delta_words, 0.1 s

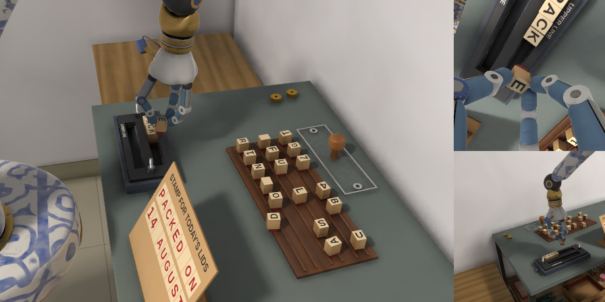R -99 602 898, -13 99 -4, 94 14 32, 16, tips 0 -29 146, 8 5 147, -9 4 147. Base. Camera 1499, 2 61 80, 100 -3 0

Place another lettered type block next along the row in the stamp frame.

R left 17 down 22 away 11 cw 4 tipleft 1 close 15t500505498i497495498m502497499 B500500500
